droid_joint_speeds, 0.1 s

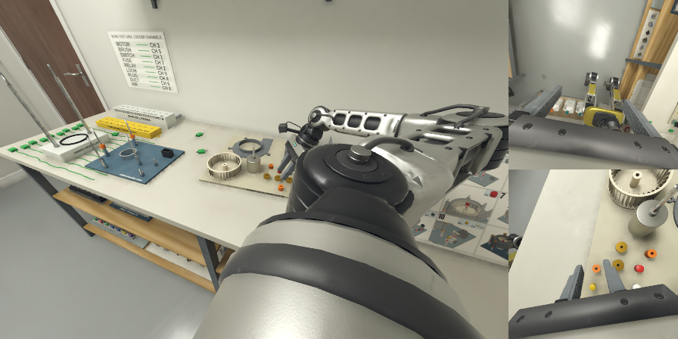R joints 92 132 -104 102 -67 67 -70, 182 -562 95, 40 25 -88, 53 -85 0, 36. L joints 156 40 -110 104 -37 104 -119, 299 164 442, 0 0 -100, 0 -100 0, 110. Torso joints 398. Base. Head -66 38. Camera 75 -79 484, 32 -72 -61, -91 -41 0

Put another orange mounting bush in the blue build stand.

[0.07, -0.09, -0.30, -0.12, 0.00, -0.21, -0.12, 0.67, 0.00, 0.00, 0.00, 0.00, 0.00, 0.00, 0.00, 0.00, 0.000, 0.000, 0.000, 0.00, 0.00, 0.00]
